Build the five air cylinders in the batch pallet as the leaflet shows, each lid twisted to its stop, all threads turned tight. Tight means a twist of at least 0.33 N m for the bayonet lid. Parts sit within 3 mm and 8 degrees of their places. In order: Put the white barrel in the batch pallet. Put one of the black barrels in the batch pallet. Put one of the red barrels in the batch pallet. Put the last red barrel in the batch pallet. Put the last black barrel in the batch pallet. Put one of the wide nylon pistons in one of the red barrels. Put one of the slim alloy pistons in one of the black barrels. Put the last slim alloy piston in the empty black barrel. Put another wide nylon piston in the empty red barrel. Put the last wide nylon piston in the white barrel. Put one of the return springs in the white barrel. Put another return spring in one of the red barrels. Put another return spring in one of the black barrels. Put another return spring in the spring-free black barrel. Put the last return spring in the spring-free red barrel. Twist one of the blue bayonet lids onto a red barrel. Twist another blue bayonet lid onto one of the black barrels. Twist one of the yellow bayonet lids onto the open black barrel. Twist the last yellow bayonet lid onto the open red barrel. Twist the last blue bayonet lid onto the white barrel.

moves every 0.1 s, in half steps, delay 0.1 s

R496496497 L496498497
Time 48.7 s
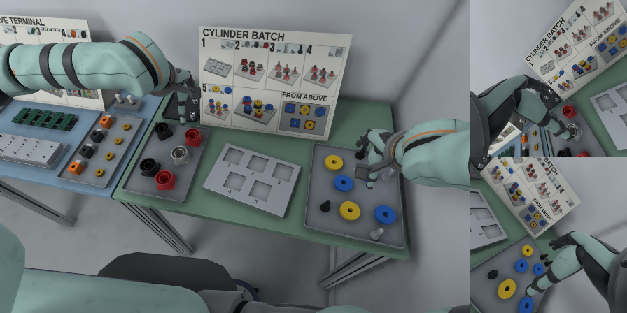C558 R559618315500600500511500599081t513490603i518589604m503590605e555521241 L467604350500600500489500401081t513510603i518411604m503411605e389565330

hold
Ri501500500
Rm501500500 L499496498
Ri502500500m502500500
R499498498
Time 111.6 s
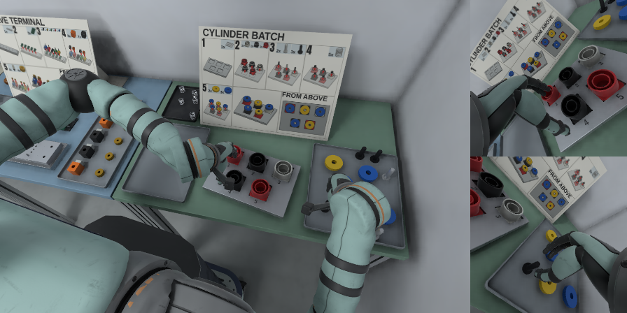C558 R548652311500600500530500595032t512517605i520562606m505562605e521647231 L483645334501600500462501407075t513505604i518417605m503418605e411589352

L404458542500484500500i499500500
L401468542501484501500
L398476542500484503500
L397484543500484503500
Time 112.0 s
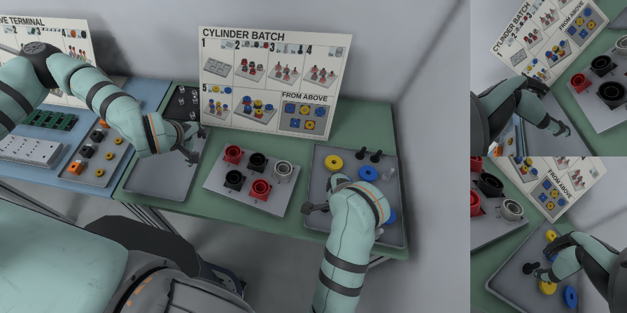C558 R548652311500600500530500595032t512517605i520562606m505562605e521647230 L460635344501600500474501403076t513506604i518417605m503417605e388577361

L398488545500484503500e397488511
L398492545500484503500
L395496545500486503500
L397498543499486501500
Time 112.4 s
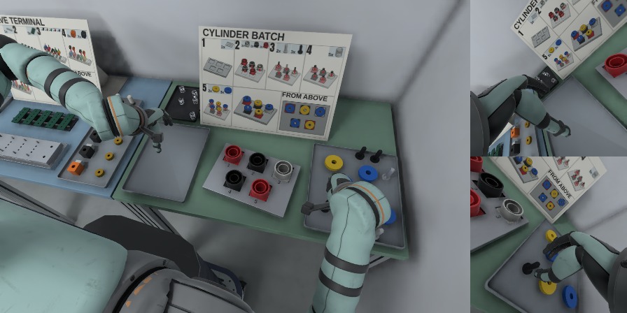C558 R548652311500600500530500595032t512517605i520562606m505562605e521646230 L441633353501600500484500401076t513506604i517417605m503417605e371575362

L407500540500488500500
L419504535501490501500
L439506525
L459508515
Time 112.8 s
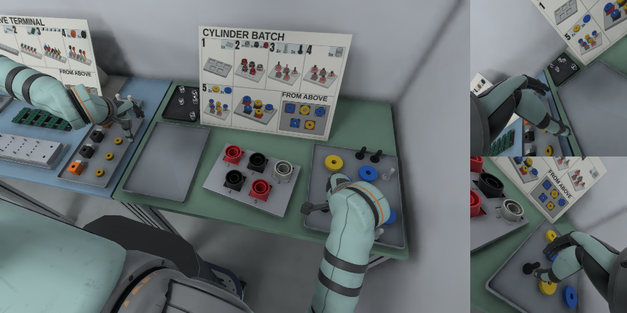C558 R548652311500600500530500595032t512517605i520562606m505562605e521646230 L419634362501600500493500400076t513506604i517417605m503417605e344575356

L480510507
L494512502500498500500
L499508499
hold
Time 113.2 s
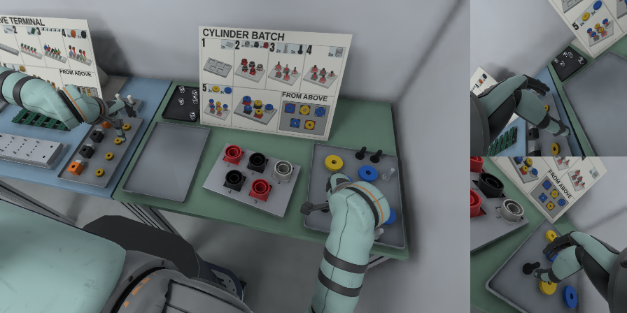C558 R548652311500600500530500595032t512517605i520562606m505562605e521646231 L415636364501600500494500400076t513506604i517417605m503417605e342576355

hold
R499506499t500503500i500496500m500497500
R500516497t500505500i500494500m500495500
R500522497t500505500i500494500m500495500
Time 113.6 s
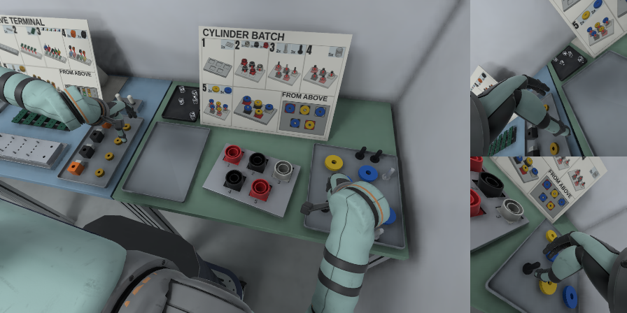C558 R548653311500600500530500595029t512518605i520560606m505560605e520647230 L415636364501600500494500400076t513506604i517417605m503417605e342576355

R499522499t500505500i500493500m500495500
R499516499t500504500i500494500m500495500
R499510499t500504500i500493500m500495500
Rt500504500i500493500m500495500
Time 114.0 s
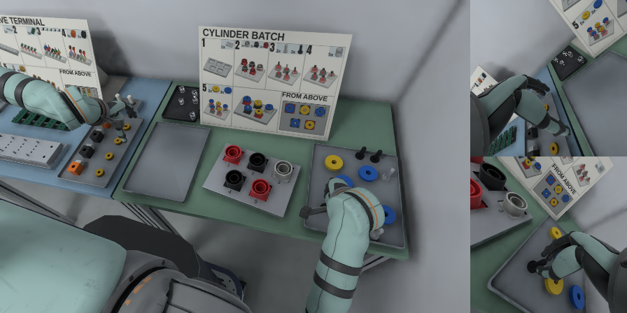C558 R548658311500600500530500595017t513524605i520552606m505554605e517648229 L415636364501600500494500400076t513506604i517417605m503417605e342576355

Rt500505500i500493500m500495500
Rt500505500i500493499m500495500
Rt500500499i500496499m500495500
Rt500499500i500498499m500495500
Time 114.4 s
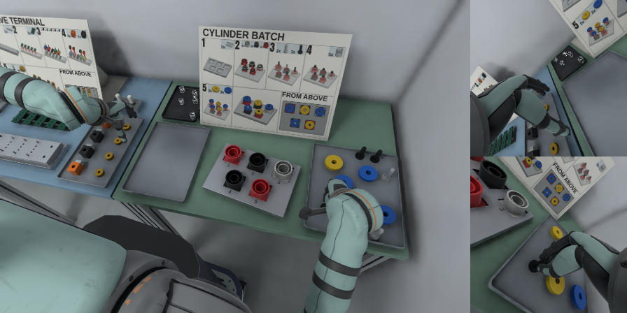C558 R548658311500600500530500595007t512527605i521545606m505548606e517648229 L415636364501600500494500400076t513506604i517417605m503417605e342576355

Rm500495500
R497494500t501506499i499497499m500499499
R491472505t501511497i499495498m500499498e509500513
R481452512500496500500t501511497
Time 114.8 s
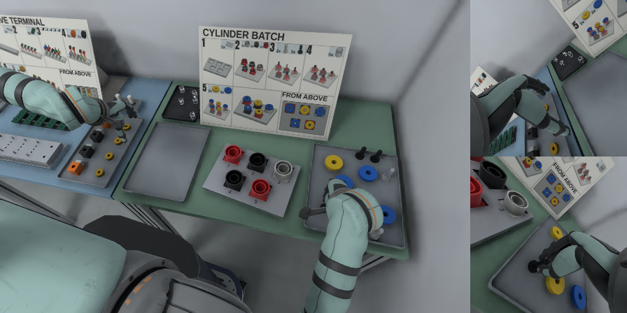C558 R548658311500600500530500595007t512525605i521544606m505545606e517648229 L415636364501600500494500400076t513506604i517417605m503417605e342576355

R456446529500492500500m500497498
R431448545500488500500i498495499
R419458556500484500500t502508498e519496563
R411472560500482500500t502509498i498494498m499495498e504500571 L499498499
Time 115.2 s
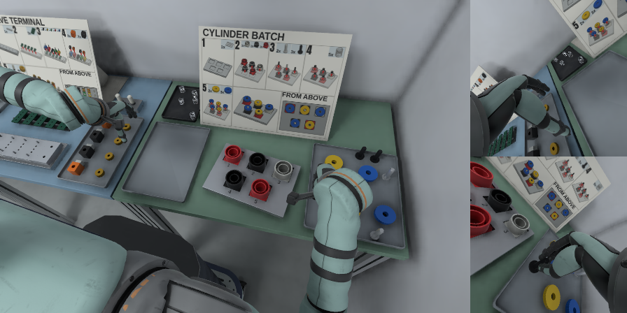C558 R537646319501600500523500597004t512529604i521544606m506546605e524646240 L415636364501600500494500400076t513506604i517417605m503417605e342577355

R410480561500482500500t502510497i498493497e497502572
R410484561501482501500t503511497e490500573
R410488561501482501500e483502574
R410492561501482501500e474500574
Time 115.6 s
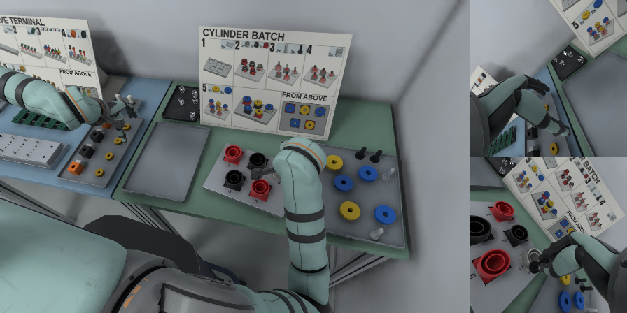C558 R517643333501600500510500600003t512529604i521544606m505545605e522646257 L415636364501600500494500400076t513506604i517417605m503417605e342577355

R410496561501482501500e467498572
R411496560501482501500e463496567
R417498555501486501500
R429502547501490501500
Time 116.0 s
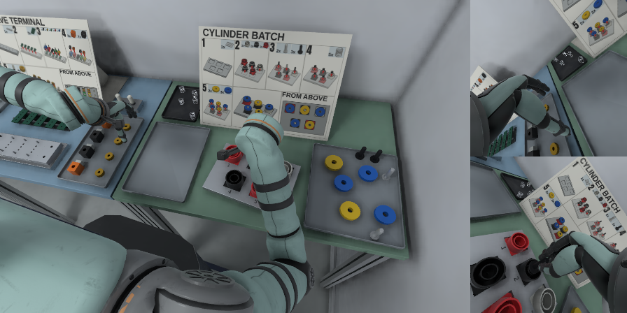C558 R497643347501600500497500600003t512529604i521544606m505545605e514646272 L415636364501600500494500400076t513506604i517417605m503417605e342576355

R449506532501492501500
R466508519
R484510509t502509498m500497499
R496512501t502507498i498494498m500498499
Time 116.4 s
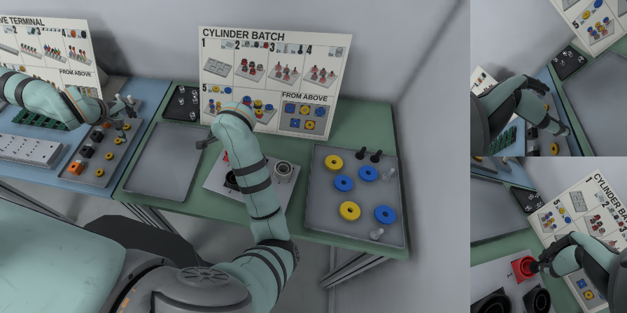C558 R487645354500600500492500600003t512529604i521544606m505545605e511645276 L415637364501600500494500400076t513506604i517417605m503417605e342576355

hold
hold
R501498499
hold
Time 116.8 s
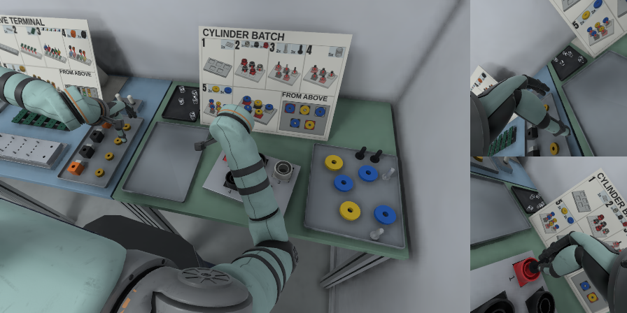C558 R487646354500600500492500600004t512529604i521544606m505545605e511646275 L415637364501600500494500400076t513506604i517417605m503417605e342577355

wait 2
R500498497
R499502496
R499504496
R500506497
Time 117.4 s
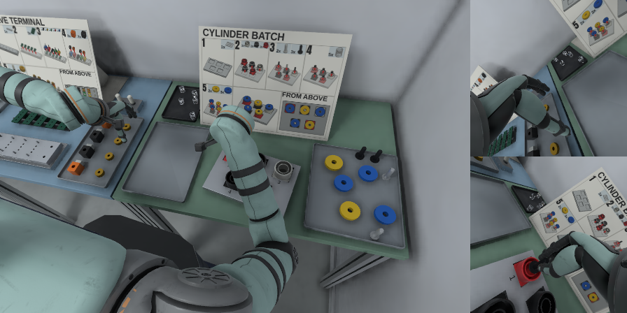C558 R487647354500600500492500600004t512529604i521544606m505545605e511646275 L415637364501600500494500400076t513506604i517417605m503417605e342577355

R500506497
R500506497
R501506499
R501508499
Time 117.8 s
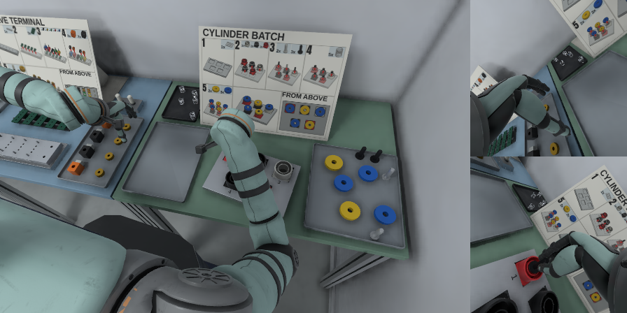C558 R487649353500600500492500600004t512529604i521544606m505545605e511646274 L415637364501600500494500400076t513506604i517417605m503417605e342577355

R500508497
R500508497
R500508497
R499506499
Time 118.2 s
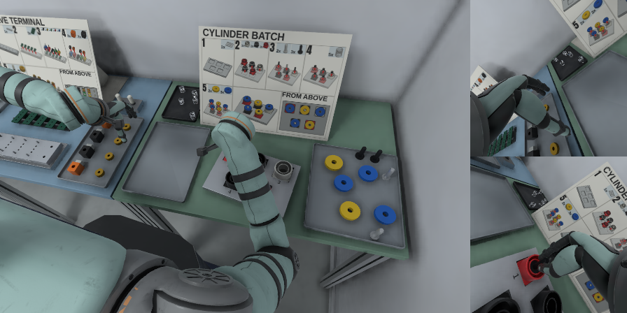C558 R487652353500600500492500600004t512529604i521544606m505545605e511647272 L415637364501600500494500400076t513506604i517417605m503417605e342577355

R499506499
R500506497t503508497i497493497
R500506497
R500508497
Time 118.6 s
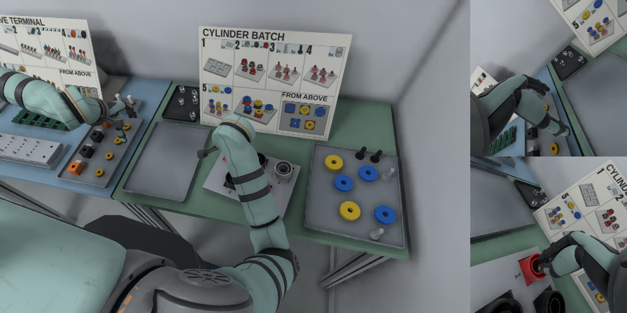C558 R487654353500600500492500600004t512528604i521544606m505545605e511647271 L415637364501600500494500400076t513506604i517417605m503417605e342577355

R500506497
hold
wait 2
Rt501504499i499497499m500499500
R501496499t499500500i500499500m500499500
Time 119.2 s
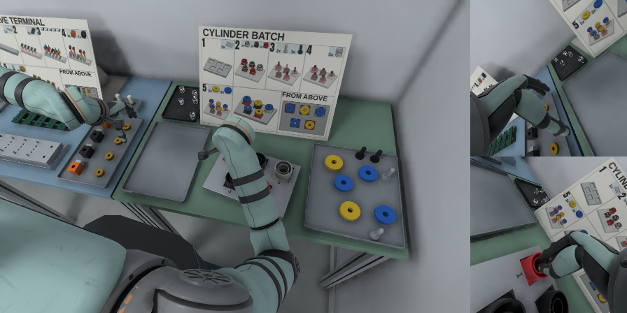C558 R487655353500600500492500600004t512528604i520544606m505545605e511648270 L415637364501600500494500400076t513506604i517417605m503417605e342577355

Rt500499500i500501500m500501500
Rt500498500i500501500m500502500
Rt501498500i500502500m500503500
R499492499t501497500i500503500m500503500
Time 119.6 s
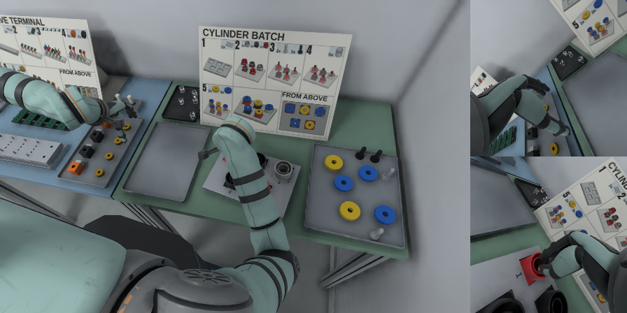C558 R487655354500600500492500600008t511526604i521546606m505547605e511647270 L415637364501600500494500400076t513506604i517417605m503417605e342577355

R499474499t501492500i500515500m500510500
R502458496t500489500i500515500m500513500
R515456487t500493500i499512499
R533464474t500498500
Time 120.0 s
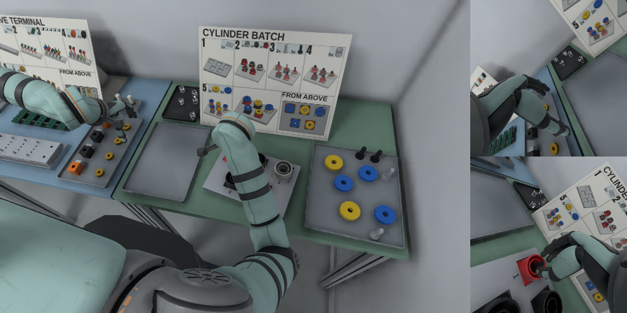C558 R487650353500600500492500600024t512519604i521557606m505555605e511647273 L415637364501600500494500400076t513506604i517417605m503417605e342577355

R556476458500504500500m501503500
R577482445500508500500e534502454
R584486438500508500500e534502445
R584492438499508499500e538498440
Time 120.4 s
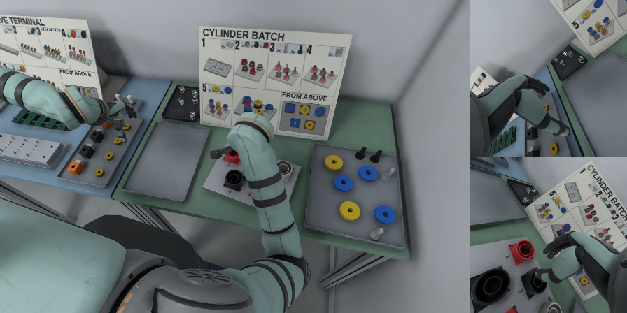C558 R501644344500600501496499600032t512517604i520562605m506562605e519646263 L415637364501600500494500400076t513506604i517417605m503417605e342577355

R584494438499510499500e535494437
R584494438499510501500e531492435
R584496438497510500500e527490434
R584498438499510499500e521490436
